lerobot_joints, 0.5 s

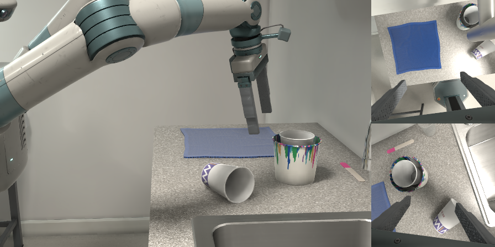R joints 123 22 -114 71 -61 77 -110, 745 -128 189, 21 13 -97, -43 -88 -21, 106. L joints 142 7 -140 39 -30 111 -161, 650 184 412, 0 0 -100, 0 -100 0, 128. Torso joints 598. Camera 514 -1240 475, 5 97 -26, 100 -5 -1
{"right_j1.pos": 123.4, "right_j2.pos": 21.5, "right_j3.pos": -114.1, "right_j4.pos": 70.8, "right_j5.pos": -60.9, "right_j6.pos": 76.9, "right_j7.pos": -109.8, "right_grip.pos": 83, "left_j1.pos": 142.4, "left_j2.pos": 6.9, "left_j3.pos": -139.9, "left_j4.pos": 39.0, "left_j5.pos": -30.0, "left_j6.pos": 110.7, "left_j7.pos": -160.7, "left_grip.pos": 100, "t1.pos": 598.3}

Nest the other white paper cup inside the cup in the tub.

{"right_j1.pos": 119.4, "right_j2.pos": 24.5, "right_j3.pos": -114.0, "right_j4.pos": 66.5, "right_j5.pos": -49.9, "right_j6.pos": 85.1, "right_j7.pos": -99.1, "right_grip.pos": 83, "left_j1.pos": 142.4, "left_j2.pos": 6.9, "left_j3.pos": -139.9, "left_j4.pos": 39.0, "left_j5.pos": -30.0, "left_j6.pos": 110.7, "left_j7.pos": -160.7, "left_grip.pos": 100, "t1.pos": 598.3}
